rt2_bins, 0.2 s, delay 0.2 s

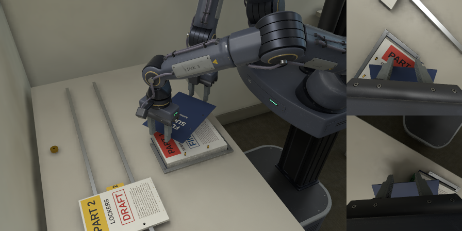R 374 -101 841, -2 -2 -100, -53 85 -1, 47. L 574 23 841, 1 1 -100, 53 -85 0, 46. Base. Camera 825 677 1510, -31 -69 -65, -91 41 0

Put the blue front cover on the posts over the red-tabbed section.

0 123 142 128 128 128 92 147 131 113 128 129 129 93 149 128 128 128
